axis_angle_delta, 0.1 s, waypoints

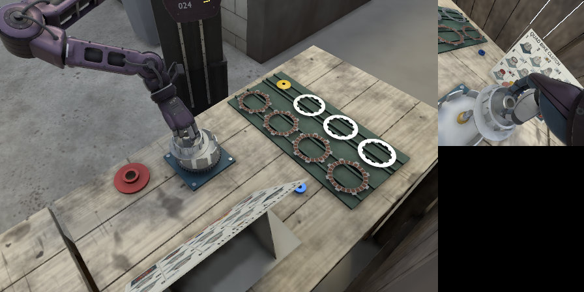R 409 -110 186, 0 0 -100, 90 43 0, 23, tips 13 22 104, 21 56 105, 5 58 105, -8 36 47, -18 35 43. Base. Camera 950 -131 792, -61 12 -78, 26 97 -5

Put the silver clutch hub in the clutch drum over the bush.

position: -3.8 1.9 -0.9; rotation: 0.01 0.05 1.00 14.6; gripper: 0.8; thumb: 0.3 2.7 -1.1; index: -0.2 -1.3 -0.5; middle: -0.1 -1.5 -0.6; ring: 0.0 -0.1 0.1; little: 0.1 -0.1 0.1
base: 0.0 0.1 0.0
